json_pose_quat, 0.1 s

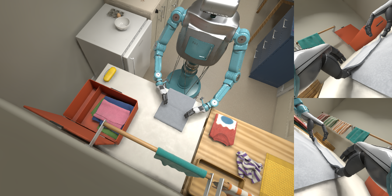R 590 -74 39, 58 45 -68, 54 42 73, 37, tips 15 21 125, 21 73 125, 4 73 126. L 622 134 40, 58 -45 -68, -54 42 -73, 36, tips 15 -21 124, 21 -72 125, 4 -73 125. Base. Camera 1135 9 1278, -38 -17 -91, -44 90 2
{"right": {"position": [0.590, -0.074, 0.039], "rotation": [0.176, 0.400, 0.825, 0.357], "gripper": 0.037, "thumb": [0.015, 0.021, 0.125], "index": [0.021, 0.073, 0.125], "middle": [0.004, 0.073, 0.126]}, "left": {"position": [0.622, 0.134, 0.040], "rotation": [0.177, -0.405, 0.823, -0.358], "gripper": 0.036, "thumb": [0.015, -0.021, 0.124], "index": [0.021, -0.072, 0.125], "middle": [0.004, -0.073, 0.125]}, "base": [0.000, 0.000, 0.000]}

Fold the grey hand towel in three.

{"right": {"position": [0.587, -0.075, 0.040], "gripper": 0.036, "index": [0.021, 0.072, 0.125], "middle": [0.004, 0.072, 0.125]}, "left": {"position": [0.619, 0.135, 0.041], "index": [0.021, -0.073, 0.125]}}
